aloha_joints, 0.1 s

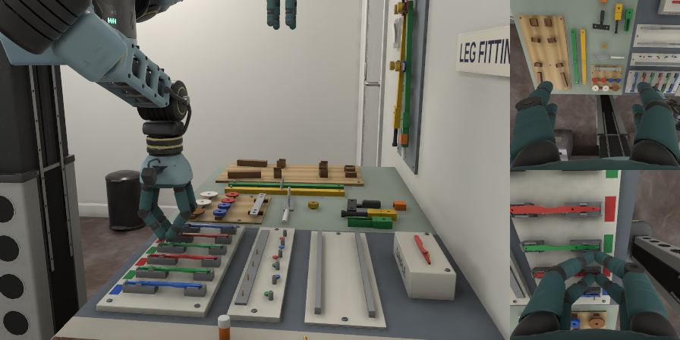R joints 65 59 -114 132 47 -68 -95, 261 -186 29, 0 0 -100, -100 1 0, 0, tips 19 -7 131, 19 6 131, -19 7 131, -19 -8 131. L joints 115 39 -92 102 -68 99 -25, 434 125 391, 0 0 -100, 0 -100 0, 112, tips 19 66 131, 19 -66 131, -19 -66 131, -19 66 131. Torso joints 782. Base. Camera 515 -957 316, -13 97 -23, 99 13 -1
[2.001, 0.674, -1.610, 1.786, -1.192, 1.722, -0.436, 1.00, 0.019, 0.066, 0.131, 0.019, -0.066, 0.131, -0.019, -0.066, 0.131, -0.019, 0.066, 0.131, 1.140, 1.032, -1.993, 2.307, 0.828, -1.187, -1.652, 0.00, 0.019, -0.007, 0.131, 0.019, 0.006, 0.131, -0.019, 0.007, 0.131, -0.019, -0.008, 0.131, 0.782, 0.000, 0.000, 0.000]

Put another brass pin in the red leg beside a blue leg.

[2.001, 0.674, -1.610, 1.786, -1.192, 1.722, -0.437, 1.00, 0.019, 0.066, 0.131, 0.019, -0.066, 0.131, -0.019, -0.066, 0.131, -0.019, 0.066, 0.131, 1.143, 1.030, -1.990, 2.306, 0.834, -1.188, -1.655, 0.00, 0.019, -0.006, 0.131, 0.019, 0.003, 0.130, -0.019, 0.004, 0.129, -0.019, -0.004, 0.130, 0.782, 0.000, 0.000, 0.000]
